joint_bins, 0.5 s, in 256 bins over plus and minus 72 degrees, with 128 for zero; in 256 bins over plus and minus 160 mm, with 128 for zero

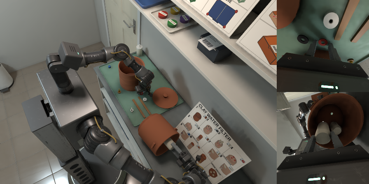R joints 60 66 -100 71 -13 85 -52, 441 -395 160, -5 100 -7, 0 -7 -100, 51. L joints 86 -4 -130 68 -66 4 -114, 555 123 19, 4 27 -96, -99 15 0, 39. Torso joints 853. Base. Camera 30 -645 1317, 32 49 -81, 85 -53 1

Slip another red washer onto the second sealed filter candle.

120 127 138 146 130 108 132 95 128 128 128 128 128 128 128 90 128 128 128 128
